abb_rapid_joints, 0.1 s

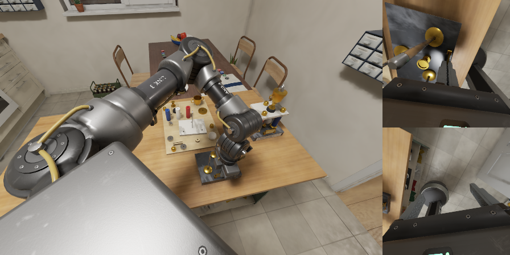R joints 127 40 -128 101 -72 25 145, 527 -352 265, 0 0 -100, 0 -100 0, 110. L joints 95 15 -117 121 -65 -9 -25, 398 128 59, 0 0 -100, -62 -79 0, 2. Torso joints 762. Base. Head 41 48. Camera 110 51 637, 51 44 -74, 65 -76 0
T_ROB_R: MoveAbsJ [126.7,39.6,-128.4,100.5,-72.1,24.7,145.4], vmax, fine, tool0;
T_ROB_R: g_MoveTo 110.0;
T_ROB_L: MoveAbsJ [94.9,15.4,-117.4,121.3,-65.0,-8.9,-25.3], vmax, fine, tool0;
T_ROB_L: g_MoveTo 1.9;
Set_torso [762.4];
Set_base [0.0,0.0,0.0];
Set_head [40.7,47.8];

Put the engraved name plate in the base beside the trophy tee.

T_ROB_L: MoveAbsJ [94.9,15.4,-117.4,121.2,-65.0,-8.8,-25.3], vmax, fine, tool0;
T_ROB_L: g_MoveTo 11.9;
